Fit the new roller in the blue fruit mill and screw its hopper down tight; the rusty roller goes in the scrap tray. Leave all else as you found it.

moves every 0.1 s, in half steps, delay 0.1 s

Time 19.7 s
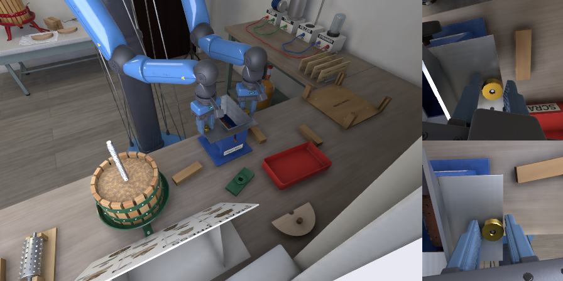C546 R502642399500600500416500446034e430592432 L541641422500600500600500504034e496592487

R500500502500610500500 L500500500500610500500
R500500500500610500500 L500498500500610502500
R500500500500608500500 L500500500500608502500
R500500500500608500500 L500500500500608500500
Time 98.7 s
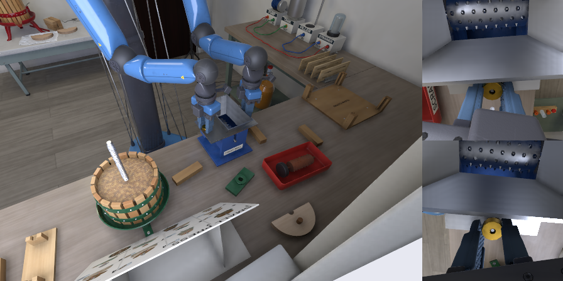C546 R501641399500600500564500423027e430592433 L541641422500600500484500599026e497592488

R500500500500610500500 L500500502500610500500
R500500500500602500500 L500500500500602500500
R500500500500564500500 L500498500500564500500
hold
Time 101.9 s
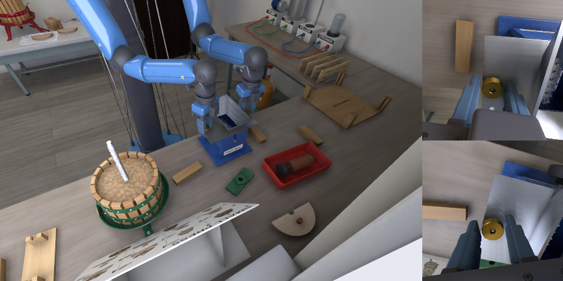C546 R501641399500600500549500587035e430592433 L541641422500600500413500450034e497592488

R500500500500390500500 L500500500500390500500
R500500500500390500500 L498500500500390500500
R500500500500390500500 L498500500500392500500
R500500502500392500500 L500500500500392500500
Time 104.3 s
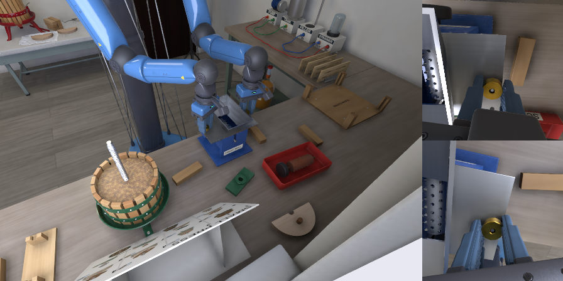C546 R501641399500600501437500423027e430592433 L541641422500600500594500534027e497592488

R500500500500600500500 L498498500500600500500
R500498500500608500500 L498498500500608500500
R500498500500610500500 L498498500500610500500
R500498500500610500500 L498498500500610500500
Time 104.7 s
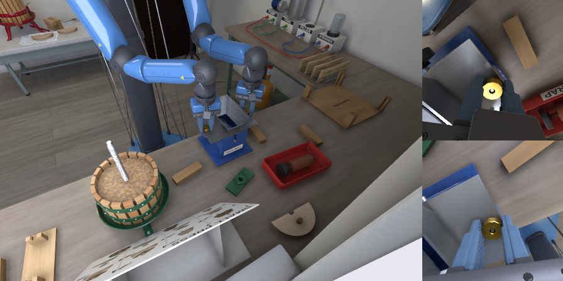C546 R501641399500600501401500485027e430592433 L541641422500600500593500462027e497592488

R500498500500608500500 L498498500500608500500
R500500500500608500500 L498498500500608500500
R500500500500610500500 L498498502500610500500
R498498500500610500500 L498498502500610500500
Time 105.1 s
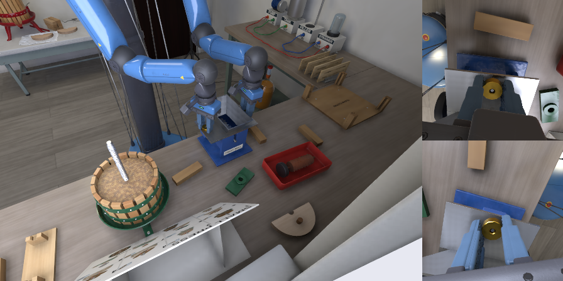C546 R502641399501600500422500563027e429592433 L542641422500600500535500406027e497592488

R498498500500610500500 L498498500500610500500
R498498500500610500500 L498498500500610500500
R498500500500610500500 L498498502500610500500
R498500500500610500500 L498498502500610500500
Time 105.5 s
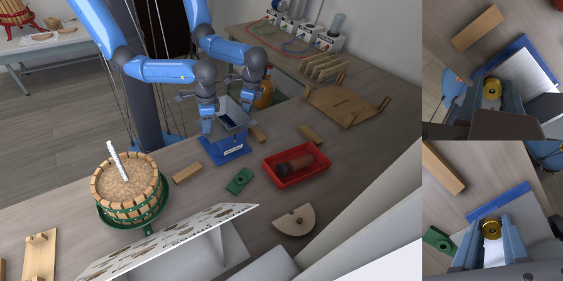C546 R502641399501600500494500600027e429593433 L542641422500600500454500411027e497592488

R498500500500610500500 L498498502500608500500
R498498500500608500500 L498498502500608502500
R498498500502608500500 L498498502500610502500
R498498500502610500500 L498498502500610500500
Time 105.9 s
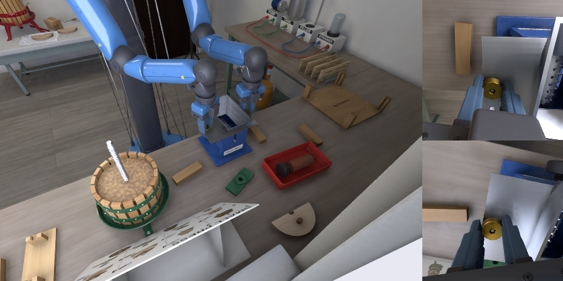C546 R502641399500600499570500572027e429592433 L541641422500600500403500474027e497592488

R498500500500610500500 L498498502500610500500
R498500500500610500500 L498498502500610500500
R498500500500610500500 L500498502500610500500
R498498500500610500500 L500498502500608500500
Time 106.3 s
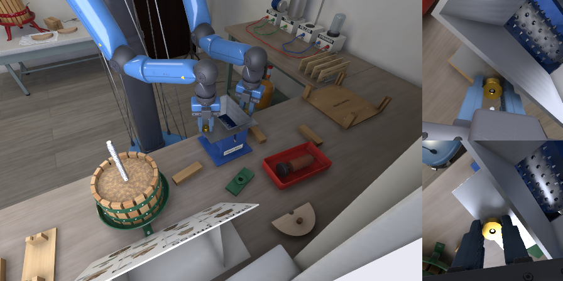C546 R501641399500600500600500496027e430592433 L541641422500600500416500555027e497592488

R498498502500610500500 L500498502500608500500
R498498502500608500500 L500498502500610500500
R500500502500608500500 L500498502500610500500
R500500500500610500500 L500498500500608500500
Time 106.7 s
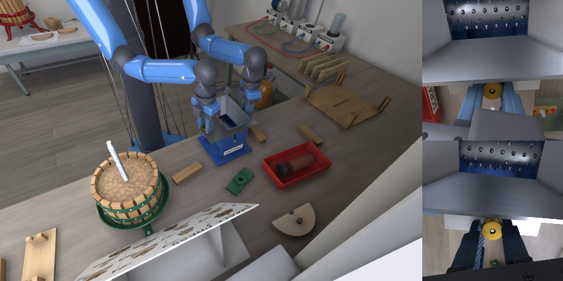C546 R501642399500600500565500424027e430592433 L541641422500600500484500599027e497592488

R500500500500610500500 L498498500500608500500
R500498500500610500500 L498498500500610500500
R500498500500584500500 L498498500500586500500
R500498500500540500500 L500498500500540500500
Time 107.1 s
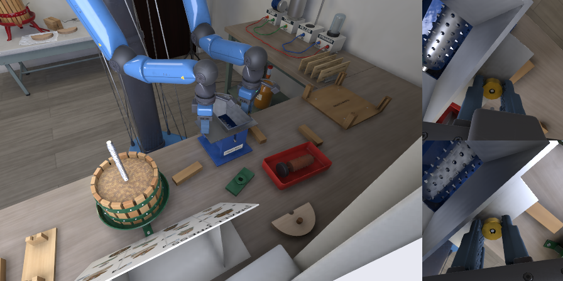C546 R501642399500600500489500401027e430592433 L541641422500600500560500580027e497592488

L500498502500510500500
hold
hold
R500498500500500500510 L500498500500500500510
R500498500500500500507 L500498500500500500507
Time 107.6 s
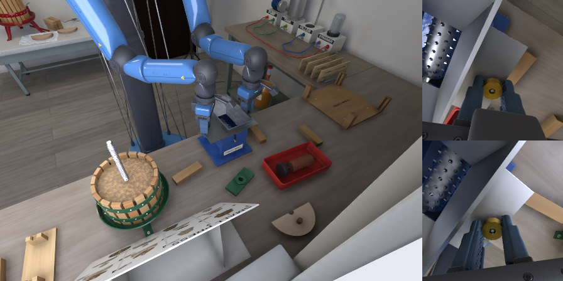C546 R501642399500600500479500402027e430592433 L541641422500600500568500574027e497592488

hold
hold
hold
hold
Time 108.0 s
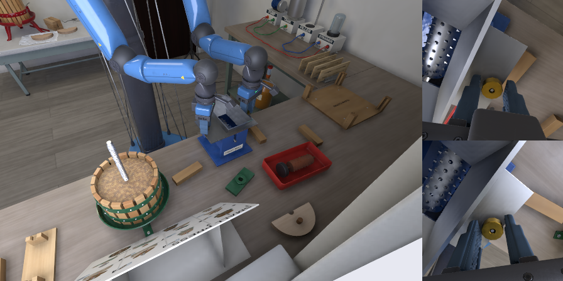C546 R501641399500600500479500402034e430592433 L542641422500600500568500574034e497592488

R498500500500474500500 L498500500500476500500
R498500500500430500500 L498500502500430500500
R500500502500402500500 L500500502500400500500
R500500502500394500500 L500500500500392500500
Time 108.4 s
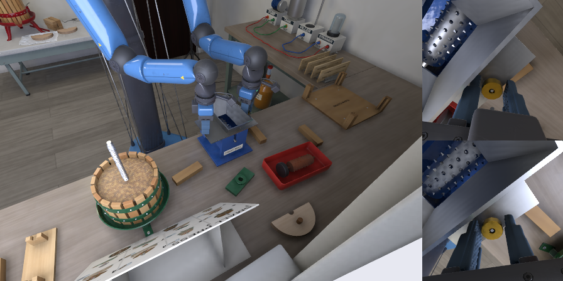C546 R501641399500600500514500401034e430592433 L541641422500600500539500592034e497592488

R500500500500390500500 L500500500500392500500
R500500500500390500500 L500498500500390500500
R500500500500390500500 L500498500500390500500
R500498500500390500500 L500500500500392500500
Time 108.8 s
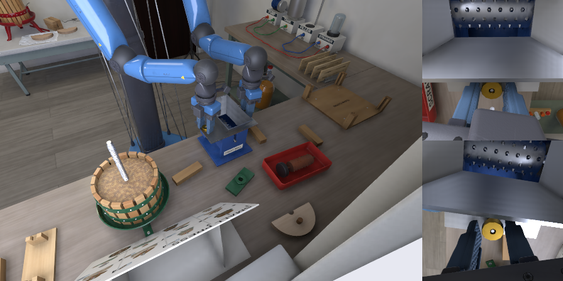C546 R501642399500600500582500443034e430592433 L542641422500600500458500591034e497592488

R498498500500392500500 L498500500500392500500
R498500500500392500500 L498498500500390500500
R500500500500390500500 L500498502500390500500
R500500500500390500500 L500500500500390500500
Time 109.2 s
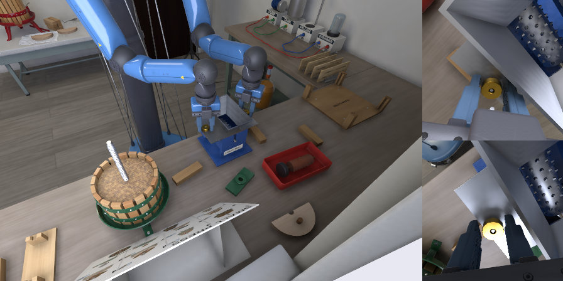C546 R501642399500600500597500523034e429592433 L541641422501600500405501530034e497592488

R500500500500392500500 L500500500500390502500
R500500500500392500500 L500500500500392502500
R500498500500390500500 L500500500500392500500
R500498500500390500500 L500498500500390500500
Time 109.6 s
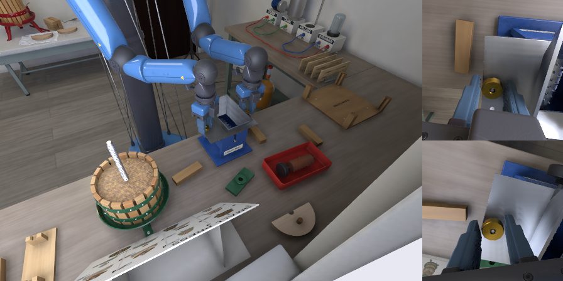C546 R501642399500600500549500587034e429592433 L541641422500600500413500450034e497592488

R500500500500390500500 L498498500500390500500
R498500502500390500500 L500498500500390500500
R500498502500392500500 L500500500500392500500
R500500500500392500500 L500500500500392500500
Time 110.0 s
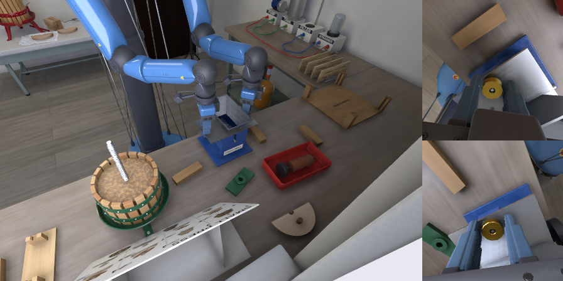C546 R501641399500600500468500595034e429592433 L541641422500600500479500402034e497592488

R500500500500390500500 L500500500500390500500
R500500500500390500500 L500500502500390500500
R500498500500390500500 L498500502500390500500
R498498500500392498500 L498498500500392500500
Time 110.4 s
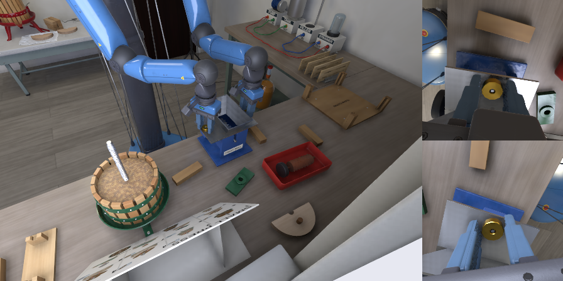C546 R501642399500600501408500540034e430592433 L542641422500600500558500419034e497592488

R500498500500392498500 L500498500500392500500
R500500500498390500500 L500500500500390500500
R500500500498390500500 L500500500500390500500
R500500502500392500500 L500500500500392500500
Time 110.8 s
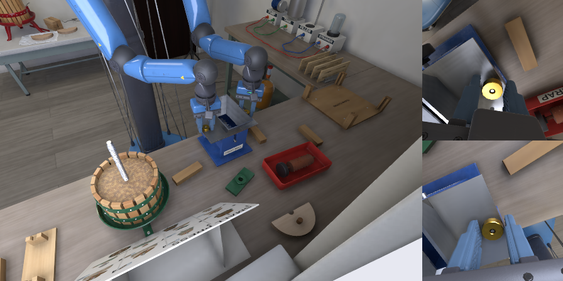C546 R501641399500600500409500459034e430592433 L541641422500600500599500488034e497592488

R500500502500416500500 L500498500500416500500
R498500500500460500500 L498500500500460500500
R498500500500490500500
L500500500
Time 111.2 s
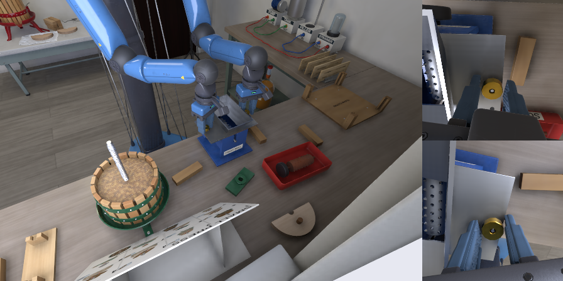C546 R501642399500600500439500421034e430592433 L541641422500600499593501536034e497592488

R500498500500500500466 L500498500500500500466
hold
hold
hold
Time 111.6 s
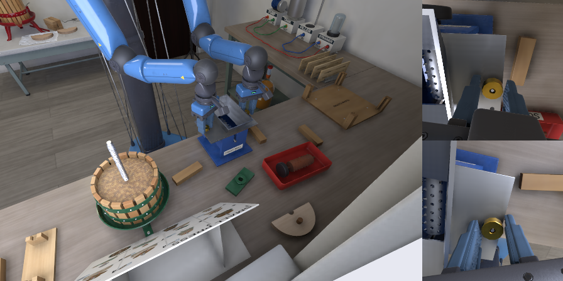C546 R501641399500600500439500421034e430592433 L541641422500600499593501536034e497592488

hold
hold
R500500500500526500500 L500500500500524500500
R500500500500570500500 L500500500500568500500
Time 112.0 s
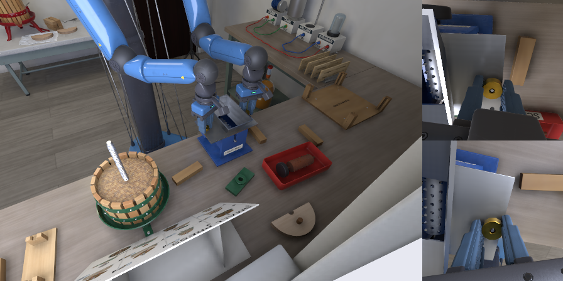C546 R501641399500600500437500423027e430592433 L541641422500600500594500534027e497592488

R500500500500598500500 L500500500500600500500
R500500500500608500500 L500500500500608500500
R500500500500610500500 L498500500500610500500
R500500500500610500500 L498500500500610500500
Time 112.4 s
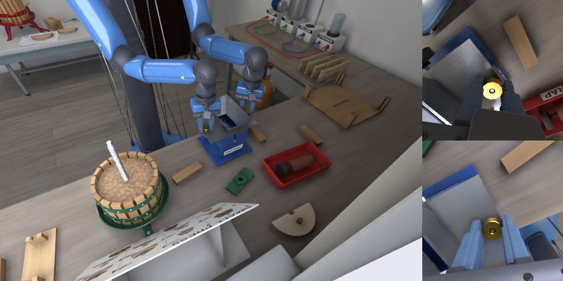C546 R501641399500600500401500485027e430592433 L541641422500600500593500463027e497592488

R500500500500608500500 L498500500500610500500
R500500500500608500500 L498500500500610500500
R500500500500610500500 L498500500500608500500
R498500500500610500500 L498500500500608500500
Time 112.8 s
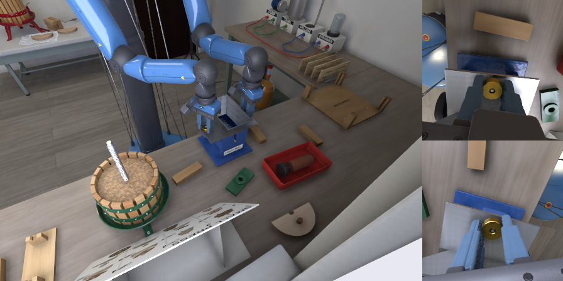C546 R501642399500600500422500563027e430592433 L542641422500600500535500406027e497592488

R498500500500610500500 L498500500500610500500
R498500500500610500500 L498500502500610500500
R498500500500608500500 L498500502500610500500
R498500500500608500500 L498500502500610500500
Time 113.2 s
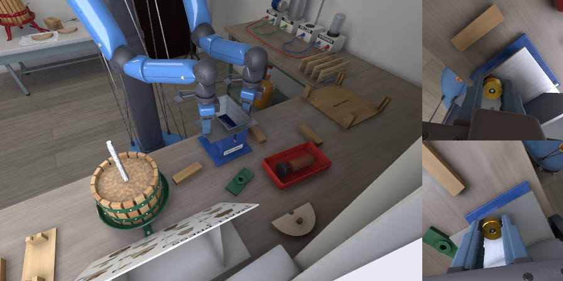C546 R501642399500600500494500600027e429592433 L542641422500600500454500411027e497592488

R498500500500610500500 L498500502500610500500
R498500500500610500500 L498500502500608500500
R498500500500610500500 L498500502500608500500
R498500500500610500500 L498500502500610500500
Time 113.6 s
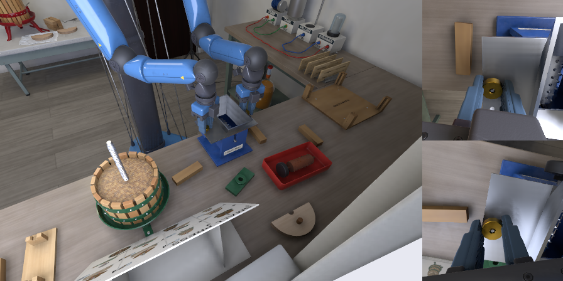C546 R501642399500600500570500571027e429592433 L541641422500600500403501474027e497592488

R498500500500610500500 L498500502500610502500
R498500500500610500500 L500500502500610502500
R498500500500608500500 L500500502500610500500
R498500500500608500500 L500500502500608500500
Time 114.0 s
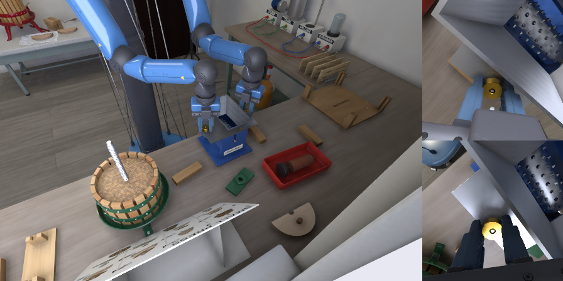C546 R501642399500600500600500496027e430592433 L541641422500600500416500555027e497592488

R498500500500610500500 L500500502500608500500
R498500500500610500500 L500500502500610500500
R498500500500610500500 L500500502500610500500
R500500500500610500500 L500500502500610500500
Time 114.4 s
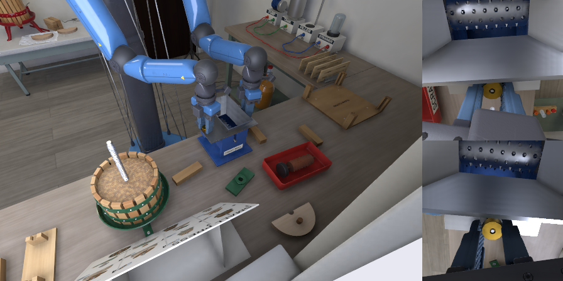C546 R501642399500600500565500424027e430592433 L541641422500600500484500599027e497592488

R500500500500610500500 L500500500500608500500
R500500500500610500500 L500500500500608500500
R500500500500584500500 L500500500500584500500
R500500500500540500500 L500500500500542500500
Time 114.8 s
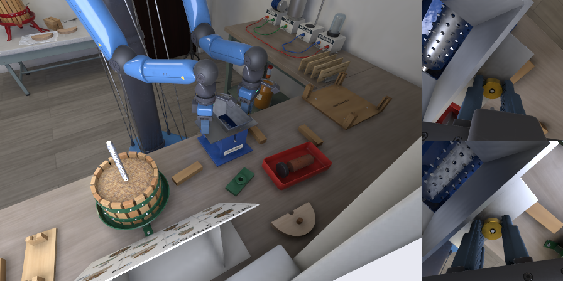C546 R501642399500600500489500401027e430592433 L541642422500600500560500580027e497592488

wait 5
L500502500
hold
hold
R500500500500500500510 L500502500500500500510
R500500500500500500507 L500502500500500500507
hold
hold
